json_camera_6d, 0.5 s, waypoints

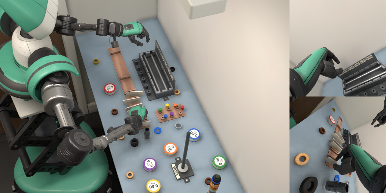R -20 114 1777, 32 43 84, -16 -85 49, 4, tips 15 33 124, 16 61 125, 6 44 74, -10 40 66, -21 39 59. L -3 -251 1801, 44 43 79, -85 48 21, 7, tips 15 -31 125, 15 -63 126, 6 -43 74, -10 -40 66, -21 -39 60. Base. Camera 1540, 0 -60 -80
{"right": {"position": [-0.020, 0.114, 1.777], "rotation": [-0.933, 0.296, 0.204, -0.163, -0.854, 0.494], "gripper": 0.004, "thumb": [0.015, 0.033, 0.124], "index": [0.016, 0.061, 0.125], "middle": [0.006, 0.044, 0.074], "ring": [-0.010, 0.040, 0.066], "little": [-0.021, 0.039, 0.059]}, "left": {"position": [-0.003, -0.251, 1.801], "rotation": [0.293, 0.761, -0.579, -0.851, 0.484, 0.205], "gripper": 0.007, "thumb": [0.015, -0.031, 0.125], "index": [0.015, -0.063, 0.126], "middle": [0.006, -0.043, 0.074], "ring": [-0.010, -0.040, 0.066], "little": [-0.021, -0.039, 0.060]}, "base": [0.000, 0.000, 0.000]}

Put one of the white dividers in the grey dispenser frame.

{"right": {"position": [-0.020, 0.119, 1.784], "rotation": [-0.933, 0.292, 0.209, -0.153, -0.850, 0.504], "gripper": 0.001, "thumb": [0.015, 0.037, 0.124], "index": [0.016, 0.057, 0.125], "middle": [0.006, 0.044, 0.074], "ring": [-0.010, 0.039, 0.066], "little": [-0.021, 0.038, 0.059]}, "left": {"position": [-0.003, -0.251, 1.801], "rotation": [0.293, 0.764, -0.575, -0.847, 0.487, 0.215], "gripper": 0.008, "thumb": [0.015, -0.031, 0.125], "index": [0.015, -0.063, 0.125], "middle": [0.006, -0.043, 0.074], "ring": [-0.010, -0.040, 0.066], "little": [-0.021, -0.039, 0.060]}, "base": [0.000, 0.000, 0.000]}
